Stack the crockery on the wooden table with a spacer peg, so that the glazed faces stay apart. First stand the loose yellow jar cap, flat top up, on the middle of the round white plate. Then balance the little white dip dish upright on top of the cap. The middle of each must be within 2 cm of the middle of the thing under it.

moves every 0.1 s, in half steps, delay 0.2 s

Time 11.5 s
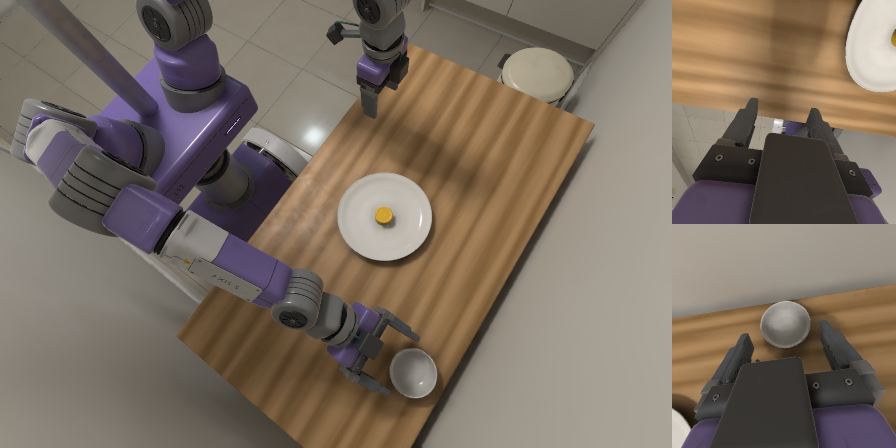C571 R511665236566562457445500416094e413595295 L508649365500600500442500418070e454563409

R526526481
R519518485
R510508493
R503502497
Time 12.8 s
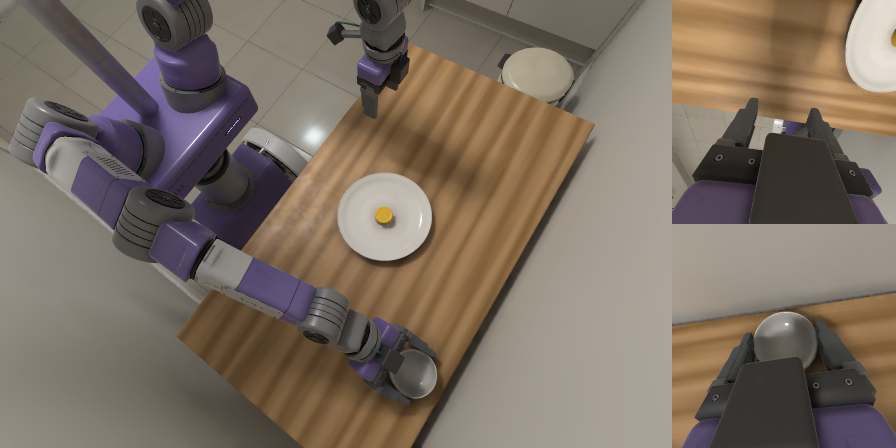C571 R519672231566562457445500416084e416617291 L508649365500600500442500418070e454563409

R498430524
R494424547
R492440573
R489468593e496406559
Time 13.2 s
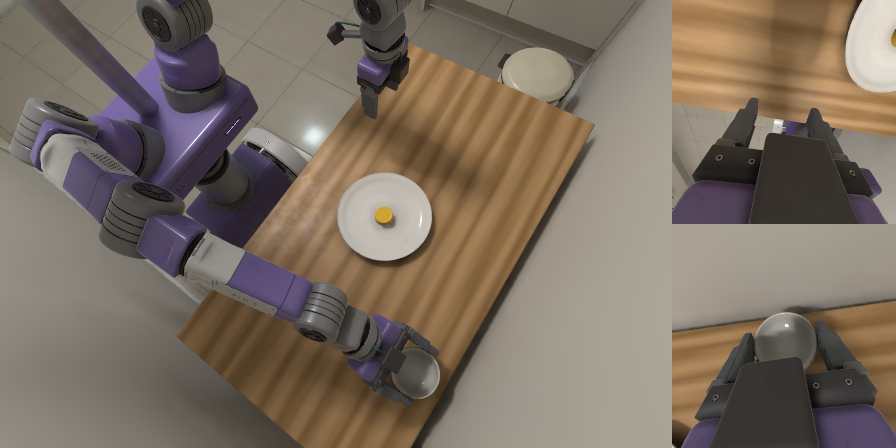C571 R519660235566562457445500416085e414602293 L508649365500600500442500418070e454563409

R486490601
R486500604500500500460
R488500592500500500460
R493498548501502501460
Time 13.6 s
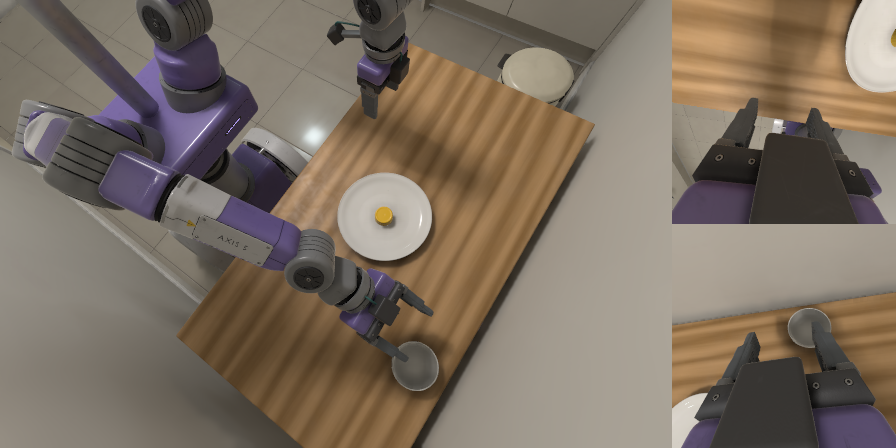C571 R516653255566561457445500416067e416584311 L508649365500600500442500418070e454563409

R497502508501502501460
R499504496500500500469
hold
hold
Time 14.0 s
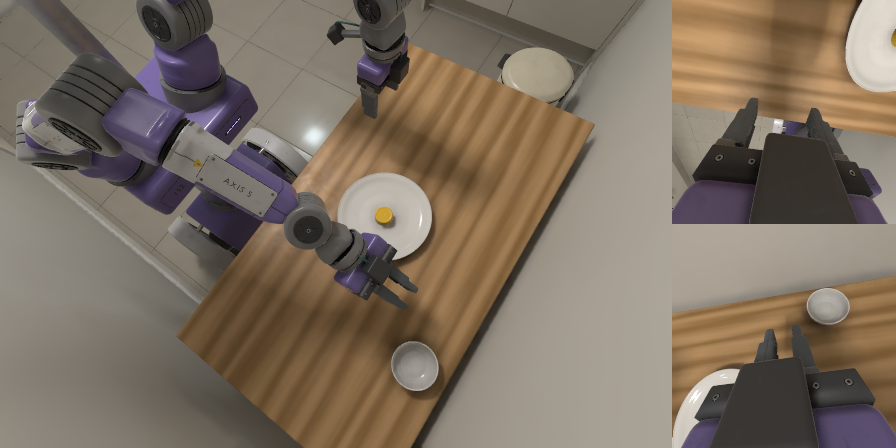C571 R515653264566562456445500417009e417581318 L508649365500600500442500418070e454563409

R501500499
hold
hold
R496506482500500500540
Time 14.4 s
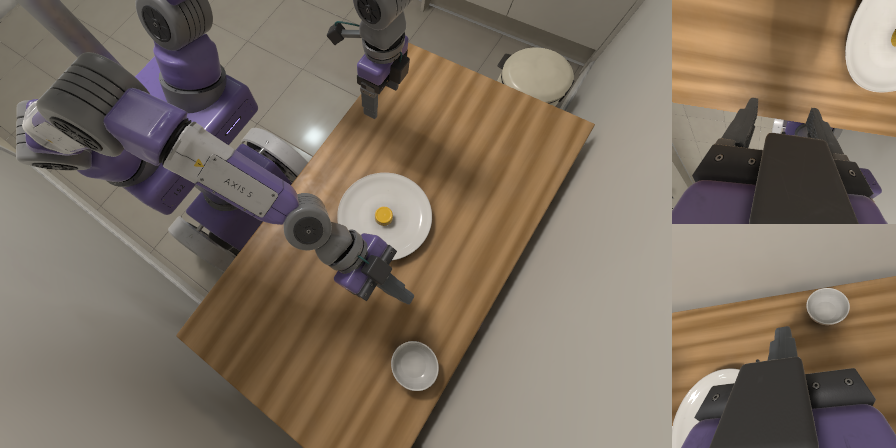C571 R515653264566562456445500417000e417582318 L508649365500600500442500418070e454563409

R491514462500500500540
R489522447500500500540
R488522440500500500540
R488522437500500500540
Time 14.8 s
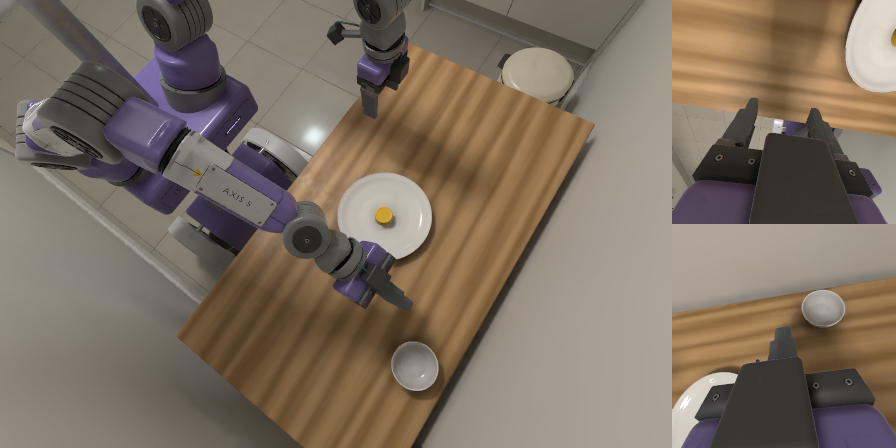C571 R514655260566562456445500417000e417583315 L508649365500600500442500418070e454563409

R486524439500500500540
R487522446500500500540
R490516457500500500540
R495508474501500499540
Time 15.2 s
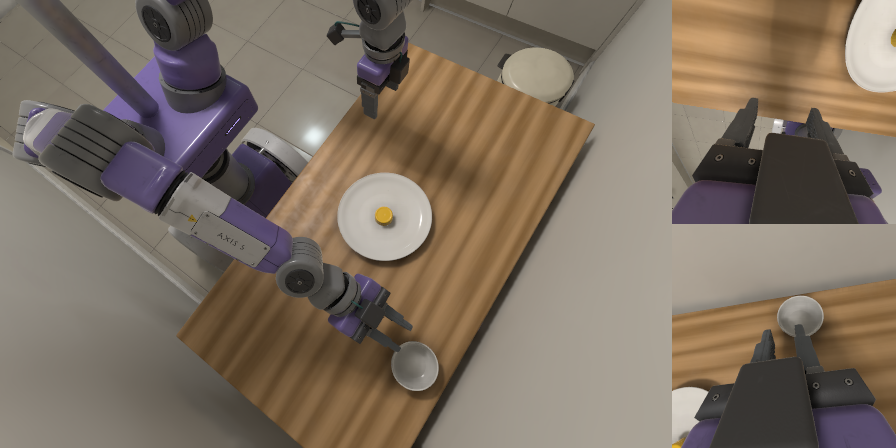C571 R511661245565562456445500417045e414590301 L508649365500600500442500418070e454563409

R499502493501500499527
hold
hold
R516514491
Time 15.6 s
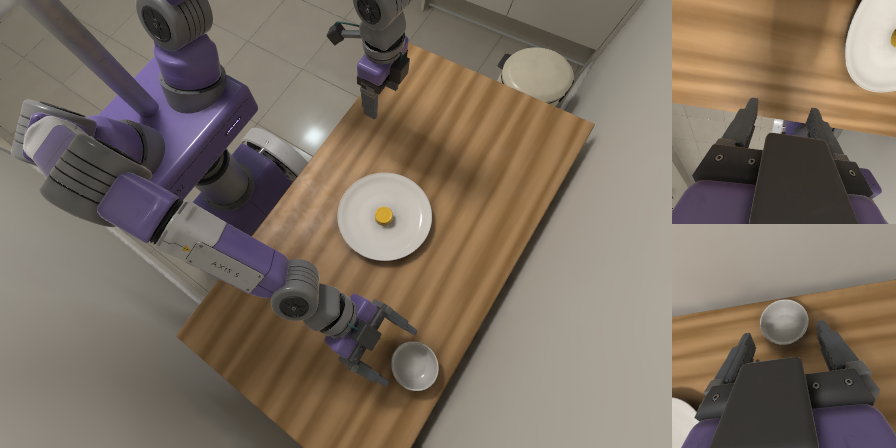C571 R510662241566562457445500417094e413592298 L508649365500600500442500418070e454563409

R532528481
R535536475499500501500
R533530477
R527524482
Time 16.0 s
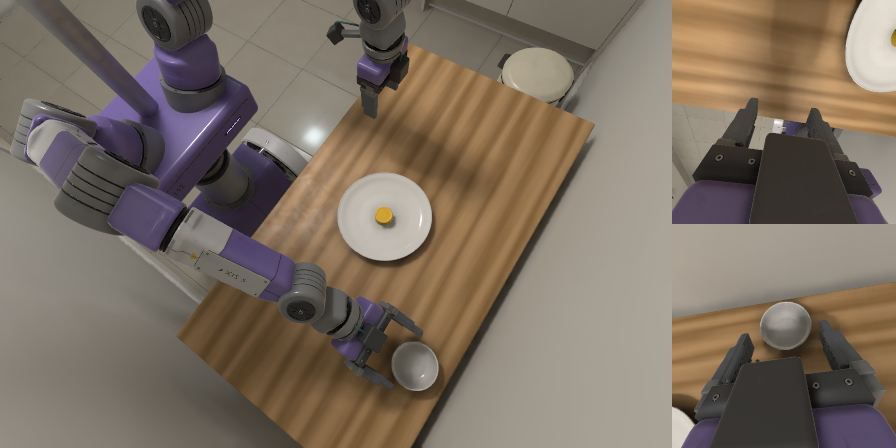C571 R514666238566562457445500417094e415602293 L508649365500600500442500418070e454563409

R520520486
R512510492
hold
hold
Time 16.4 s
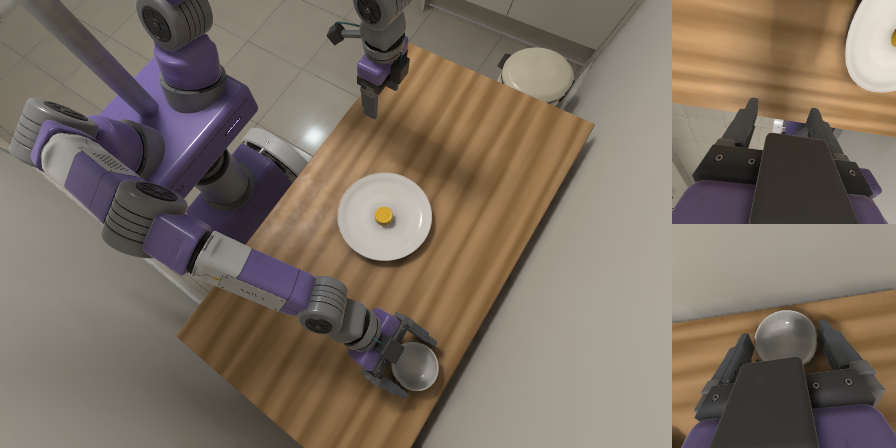C571 R520671234565562456445499417094e417614292 L508649365500600500442500418070e454563409

R500500500
R500500500501500499460
R500500500501500499460
R500500500500500500460
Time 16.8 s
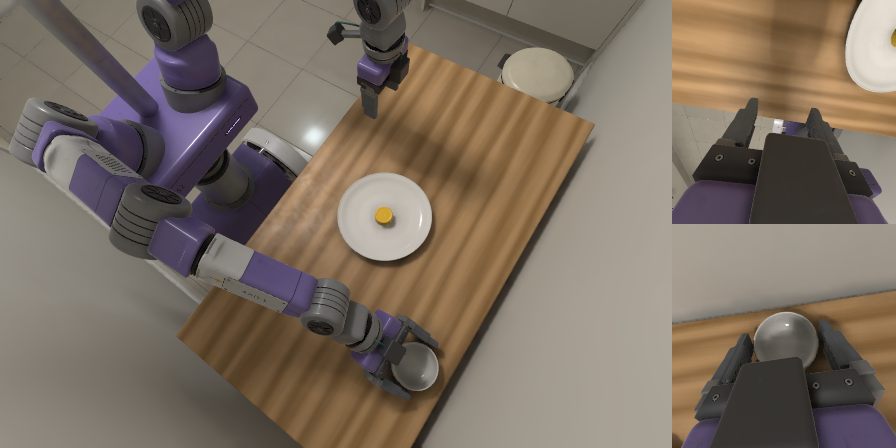C571 R520671234566562457445500417094e416614291 L508649365500600500442500418070e454563409

hold
R500500500500500500460
R500500500500500500490
R500496500500500500490
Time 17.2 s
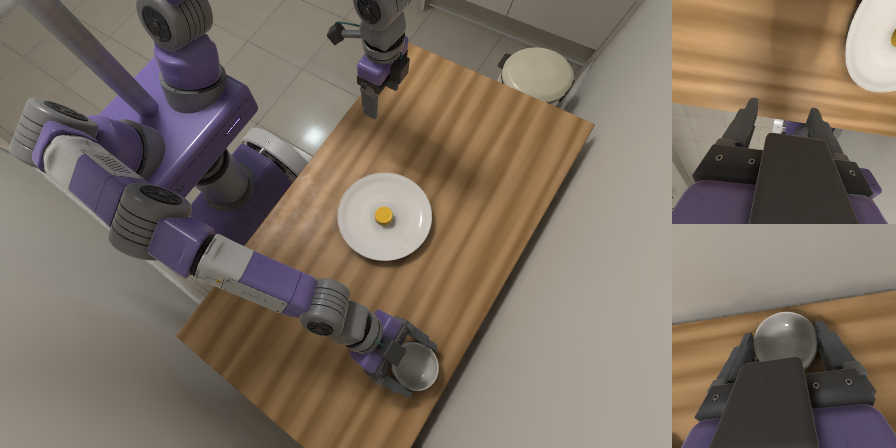C571 R520671234566562457445500417084e416614291 L508649365500600500442500418070e454563409

R500476500500500500490
R500450503
R497430520
R495426541
R494440569
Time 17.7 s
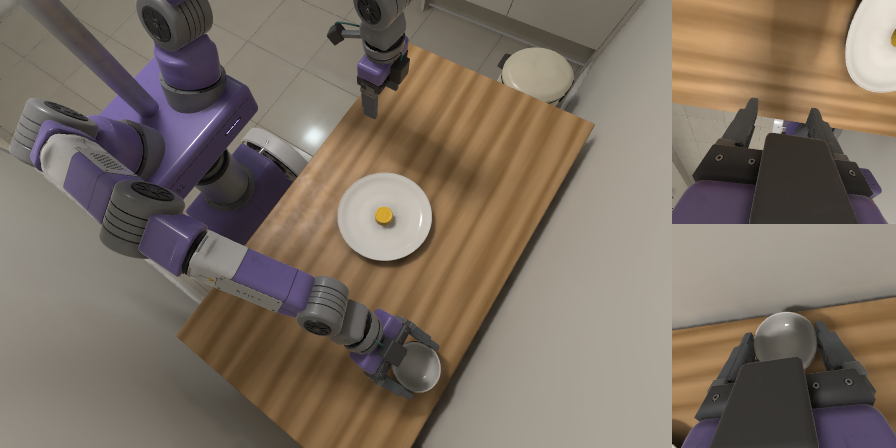C571 R519662236566561457445500417084e415607292 L508649365500600500442500418070e454563409

R489466590
R486486599e505420578
R483496601e510436592
R483500601
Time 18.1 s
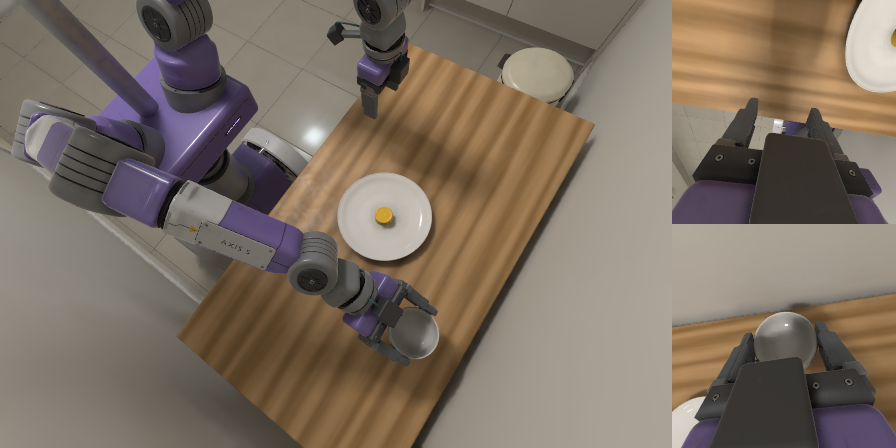C571 R518653251566561457445500417084e414591300 L508649365500600500442500418070e454563409

R486500601
R486502601
R486502601
R486500601
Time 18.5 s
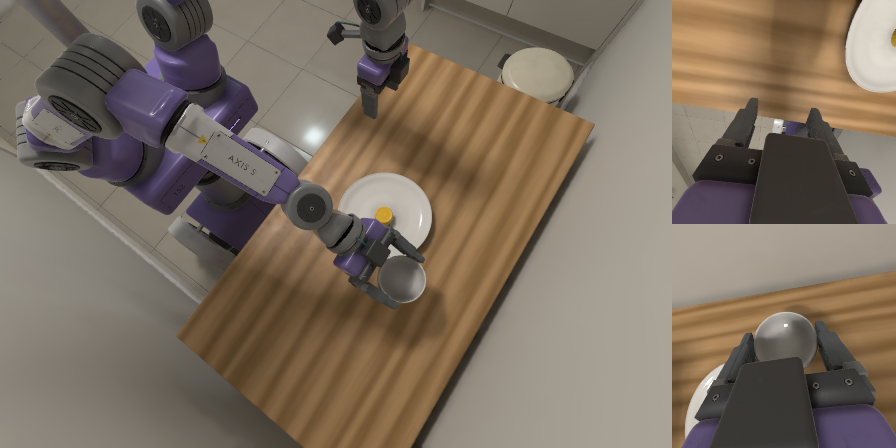C571 R514653277566562457445500416084e418578331 L508649365500600500442500418070e454563409

R486502601
R486510596
R488518589
R491530561
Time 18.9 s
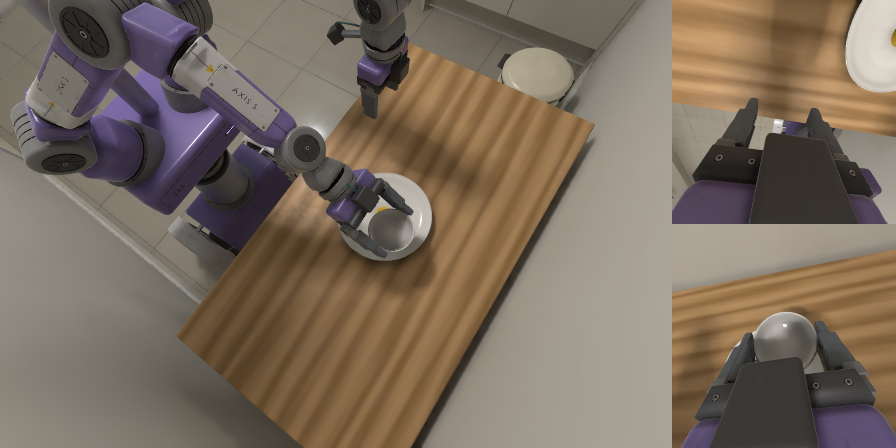C571 R511654299566562457445500417084e416578354 L508649365500600500442500418070e454563409

R496536531
R500524511
hold
hold
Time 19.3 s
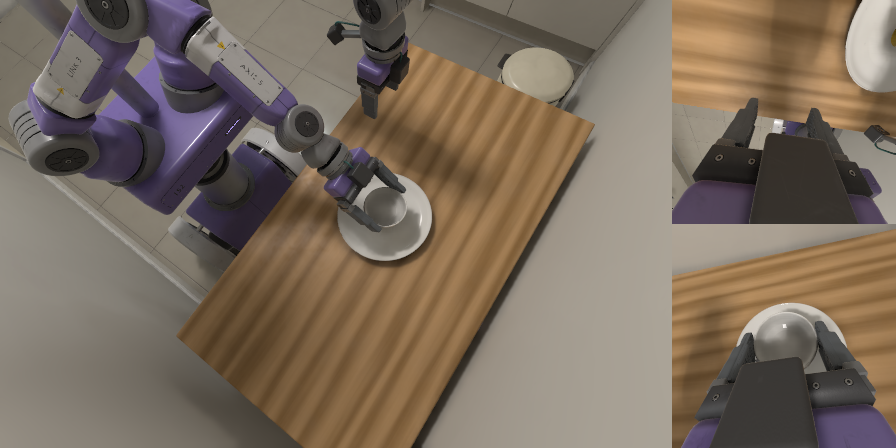C571 R510660308566562457445500417084e417583365 L508649365500600500442500418070e454563409

hold
R500512500
R499520501
R499520501
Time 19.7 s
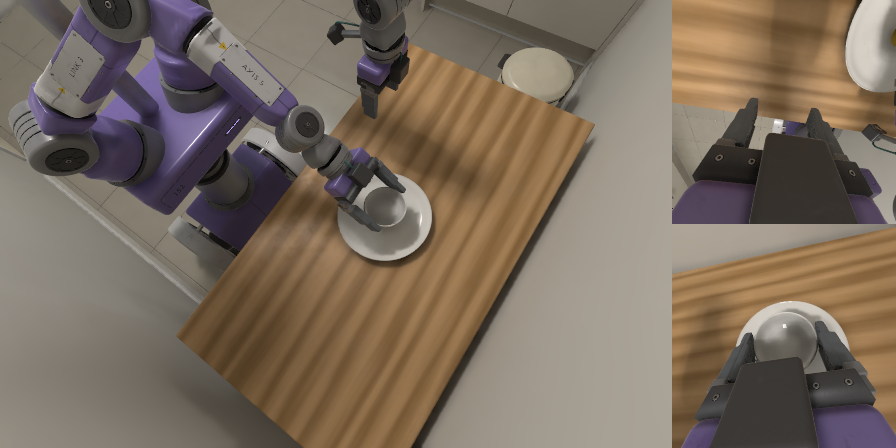C571 R510661308566562457445500417084e417584365 L508649365500600500442500418070e454563409

R499518501
R499514499
R500508500
R500504500
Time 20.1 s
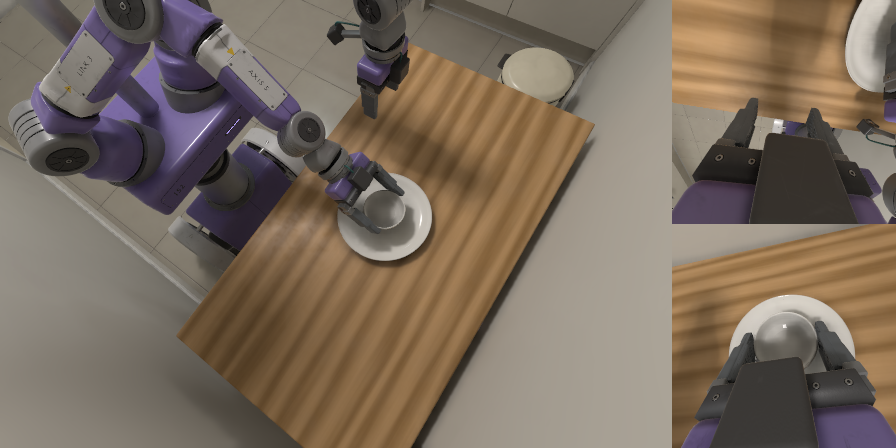C571 R509665308566562457445500417084e418588368 L508649365500600500442500418070e454563409

hold
hold
R500500500500500500510
hold
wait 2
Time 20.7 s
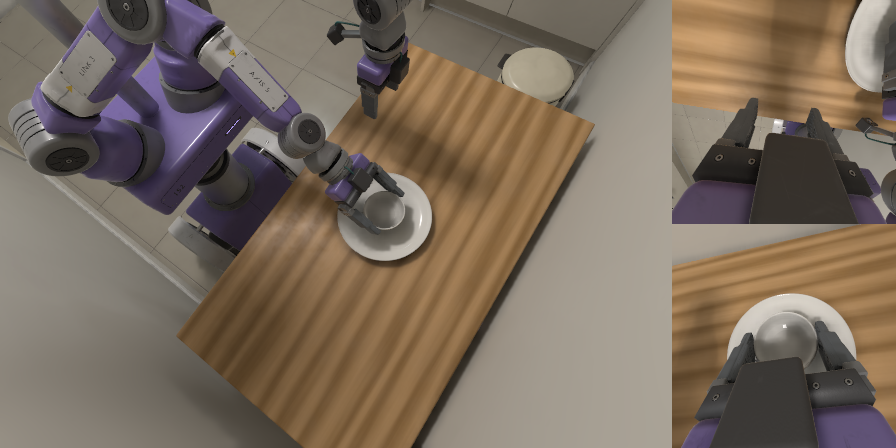C571 R509665308566562457445500417084e418588368 L508649365500600500442500418070e454563409

R494490503
R484468509
R473444520
R461430529
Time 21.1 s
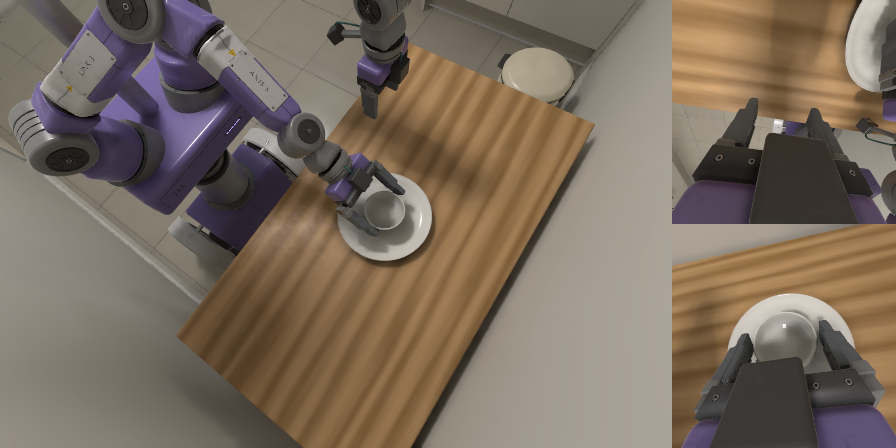C571 R508664309566562457445500417094e416585369 L508649365500600500442500418070e454563409

R451426533
R442432535
R441442537
R450454534
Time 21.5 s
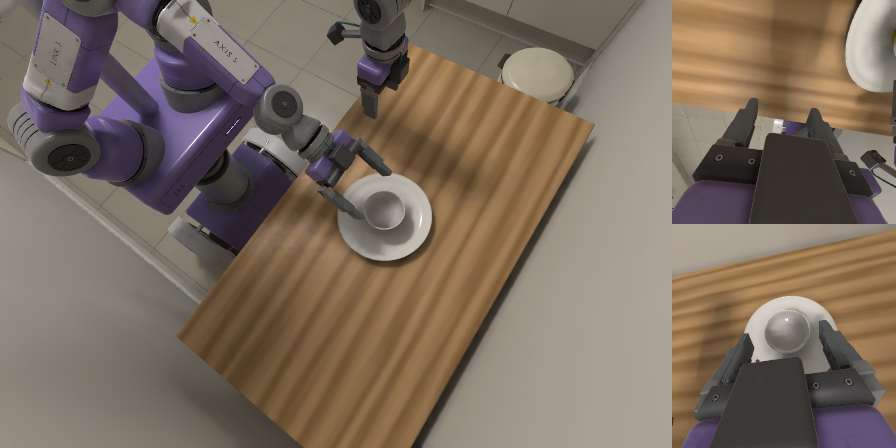C571 R499648315566561457445501416094e403570371 L508649365500600500442500418070e454563409

R465472522
R484490509
hold
hold
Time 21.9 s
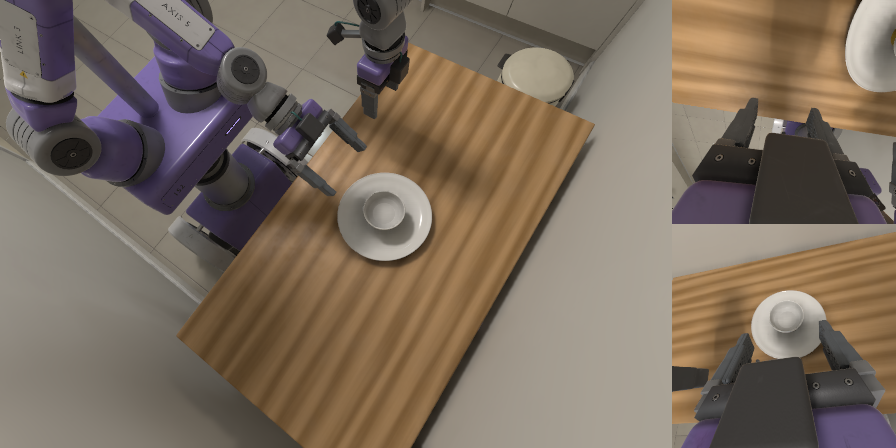C571 R489640321566561457445500416094e393564373 L508649365500600500442500418070e454563409

hold
hold
hold
hold
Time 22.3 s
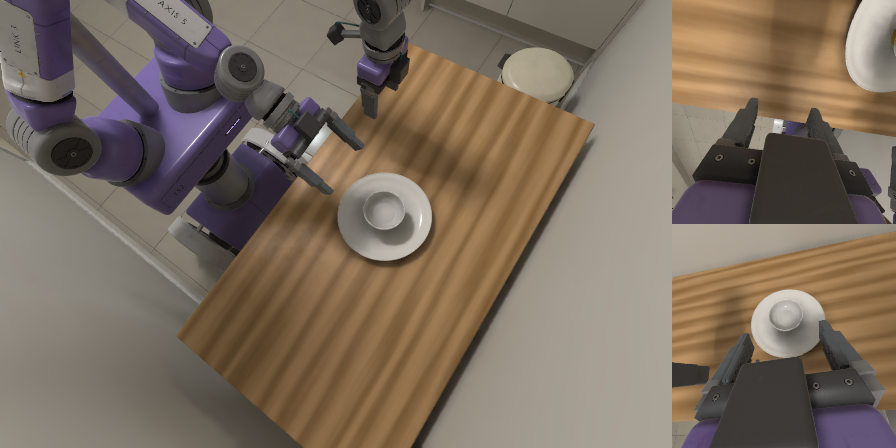C571 R489640321566562457445500417094e393564372 L508649365500600500442500418070e454563409

hold
hold
hold
hold
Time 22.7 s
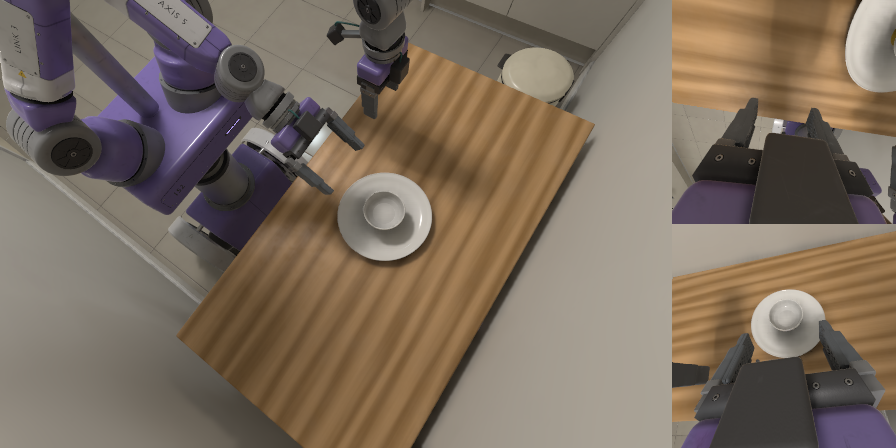C571 R489640321566562457445500417094e393564372 L508649365500600500442500418070e454563409

done
